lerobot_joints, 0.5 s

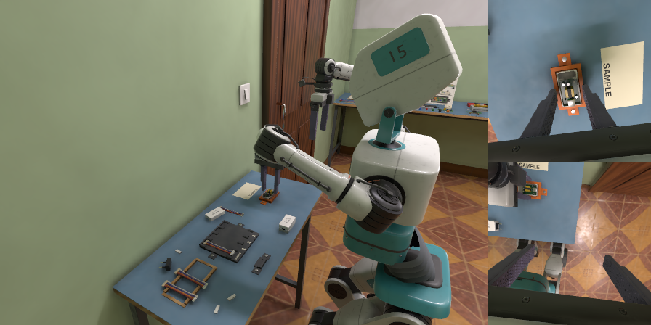R joints 150 43 -110 104 -44 102 -121, 340 -197 270, 0 0 -100, 0 -100 0, 128. L joints 112 2 -112 77 -63 76 -21, 473 -31 37, 0 0 -100, 100 3 0, 47. Torso joints 224. Base. Camera 27 874 635, 49 -76 -42, -85 -53 -1
{"right_j1.pos": 149.6, "right_j2.pos": 42.8, "right_j3.pos": -110.0, "right_j4.pos": 104.2, "right_j5.pos": -43.7, "right_j6.pos": 102.1, "right_j7.pos": -121.3, "right_grip.pos": 100, "left_j1.pos": 111.8, "left_j2.pos": 2.2, "left_j3.pos": -111.5, "left_j4.pos": 76.5, "left_j5.pos": -63.3, "left_j6.pos": 76.3, "left_j7.pos": -21.2, "left_grip.pos": 37, "t1.pos": 223.6, "forward.pos": 0.0, "left.pos": 0.0, "turn_left.pos": 0.0}

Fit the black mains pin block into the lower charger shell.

{"right_j1.pos": 149.6, "right_j2.pos": 42.7, "right_j3.pos": -110.0, "right_j4.pos": 104.1, "right_j5.pos": -43.7, "right_j6.pos": 102.1, "right_j7.pos": -121.3, "right_grip.pos": 100, "left_j1.pos": 113.9, "left_j2.pos": 12.3, "left_j3.pos": -110.6, "left_j4.pos": 82.8, "left_j5.pos": -64.6, "left_j6.pos": 78.6, "left_j7.pos": -30.4, "left_grip.pos": 37, "t1.pos": 223.6, "forward.pos": 0.0, "left.pos": -0.1, "turn_left.pos": 0.0}
